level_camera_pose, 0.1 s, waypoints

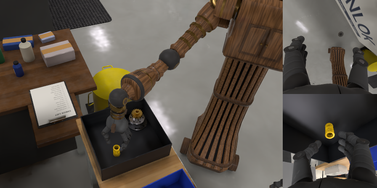R -55 1029 662, -4 96 -27, 97 -4 -26, 47, tips 0 -33 145, 23 31 146, 0 32 147, -23 31 147. L 636 988 433, 0 100 0, -94 0 35, 126, tips 0 76 145, 23 -74 147, 0 -74 147, -23 -74 147. Camera 1125, 4 73 68, 100 -5 0
R486757415496596473597496474047t500500500i500500500m500500500r500500500 L659747358500600500406500535126t500500500i500500500m500500500r500500500

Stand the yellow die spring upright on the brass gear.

R486758415496596473596496473048i500499500
